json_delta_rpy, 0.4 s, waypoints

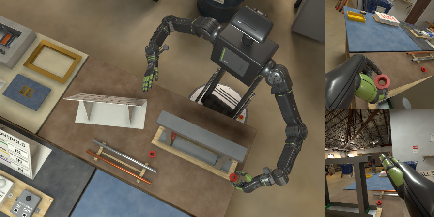R 444 -222 267, 29 83 -47, 82 4 58, 30, tips 56 104 74, 27 144 97, 4 154 102, -17 145 97, -39 121 88. L 550 377 161, 6 -82 -57, -98 -16 12, 23, tips 14 -20 124, 15 -71 125, 6 -45 62, -10 -42 56, -22 -41 51. Base. Camera 964 252 1710, -28 -24 -93, -66 76 0

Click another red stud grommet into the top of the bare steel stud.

{"right": {"position": {"x": 69.7, "y": 50.7, "z": 43.1}, "rotation": {"roll": 11.9, "pitch": 11.6, "yaw": -0.7}, "thumb": {"thumb_x": -0.1, "thumb_y": 0.3, "thumb_z": 0.1}, "index": {"index_x": 0.0, "index_y": -0.9, "index_z": 0.9}, "ring": {"ring_x": 0.0, "ring_y": 0.1, "ring_z": -0.1}, "little": {"little_x": -0.6, "little_y": 0.7, "little_z": -1.6}}, "left": {"position": {"x": -35.8, "y": 10.1, "z": 78.5}, "rotation": {"roll": -13.6, "pitch": 5.8, "yaw": 7.8}, "grip": 0.08, "thumb": {"thumb_x": 1.3, "thumb_y": -11.8, "thumb_z": -2.0}, "index": {"index_x": 1.5, "index_y": 11.6, "index_z": -2.7}, "middle": {"middle_x": 0.0, "middle_y": 0.0, "middle_z": -0.1}, "ring": {"ring_x": 0.0, "ring_y": -1.0, "ring_z": -0.5}, "little": {"little_x": 0.2, "little_y": -0.5, "little_z": 0.0}}, "base": {"forward": 0.1, "left": 0.9, "turn_left": 0.0}}
